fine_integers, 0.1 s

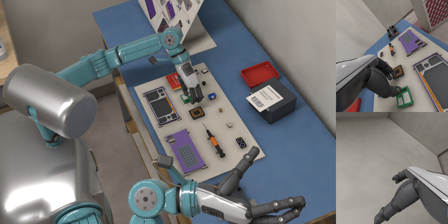R 439 -426 600, 98 15 15, 15 -99 -4, 96, tips 15 -12 123, 21 106 124, 4 106 125. L 548 244 54, -1 -1 -100, -23 97 -1, 30, tips 15 -24 125, 21 -69 126, 4 -69 125. Base. Camera 171 -765 1305, 17 61 -78, 92 -38 -9
43910,-42631,60013,-19583,-1032,-22652,9600,1500,-1201,12308,2123,10563,12425,403,10632,12533,54773,24442,5443,3678,-31130,168,3028,1480,-2406,12485,2128,-6933,12560,384,-6933,12527,0,0,0

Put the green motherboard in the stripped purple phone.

43925,-42659,60005,-19585,-1025,-22652,9600,1500,-1198,12309,2123,10560,12426,403,10630,12534,54750,26849,4943,678,-31368,-27,3026,1490,-2382,12488,2127,-6939,12558,386,-6940,12524,0,0,0
